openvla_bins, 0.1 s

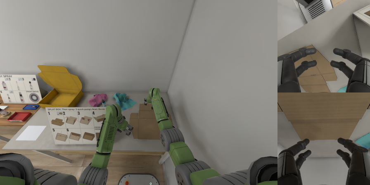R 117 100 901, 1 37 93, -100 -1 2, 75, tips 18 -46 146, 18 46 147, -18 46 147, -18 -46 147. L -100 295 704, 19 74 65, -88 -16 44, 40, tips 18 30 132, 18 -26 131, -18 -26 131, -18 26 131. Base. Camera 774, 0 -72 -70

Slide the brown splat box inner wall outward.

128 124 141 128 128 128 154 128 128 128 128 128 128 128 128 128 128 128 128 130 129 132 125 107 107 65 128 127 128 128 128 128 128 128 128 128 128 128 128 128 128
